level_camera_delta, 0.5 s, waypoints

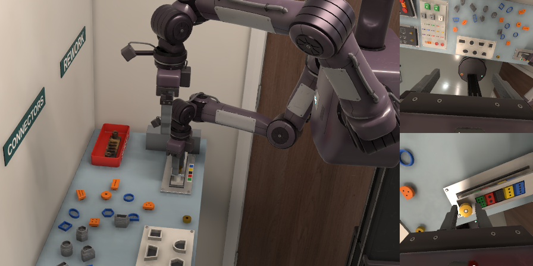R 6 1065 1582, 0 100 0, 34 0 94, 36. L -27 617 1119, 0 100 0, 1 0 100, 110. Base. Camera 1138, 4 51 86, 100 -7 0

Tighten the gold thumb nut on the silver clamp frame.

R500500500500432501466 L500500500 B500500500
